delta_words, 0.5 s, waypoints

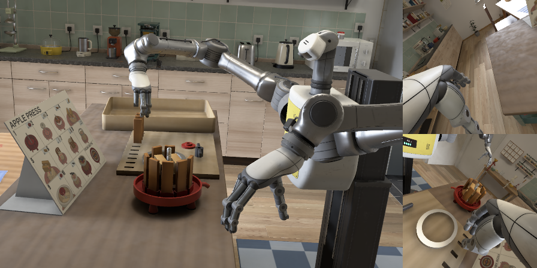R -185 429 1554, 0 100 -1, 25 -1 -97, 17, tips 16 34 134, 26 67 136, 7 67 135, -11 43 71. L 130 413 772, 0 100 0, 92 0 38, 104, tips 9 10 133, 25 -112 135, 6 -113 135, -11 -113 131. Camera 625, 2 31 95, 100 -6 0

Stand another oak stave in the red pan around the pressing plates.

R left 44 down 30 away 157 tipaway 1 cw 13 open 1t500500500m500500500r500500500 L right 0
